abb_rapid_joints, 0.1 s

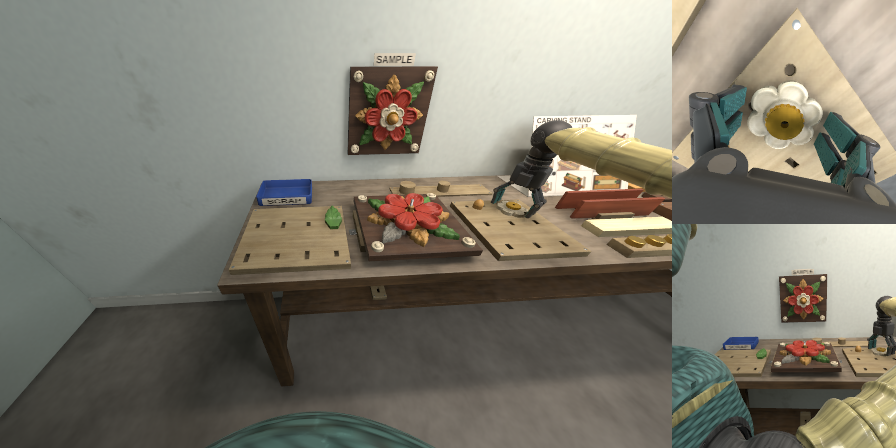R joints 109 38 69 65 -73 -89 -118, 934 -362 -9, 0 -1 -100, -63 -78 0, 97. Torso joints 414. Camera 133 25 405, 76 24 -60, 30 -96 0
MoveAbsJ [109.5,38.3,68.9,64.5,-72.9,-89.1,-117.9], vmax, fine, tool0;
g_MoveTo 96.5;
Set_torso [413.5];

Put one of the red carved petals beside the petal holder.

MoveAbsJ [110.6,38.0,68.8,64.0,-72.3,-90.1,-118.2], vmax, fine, tool0;
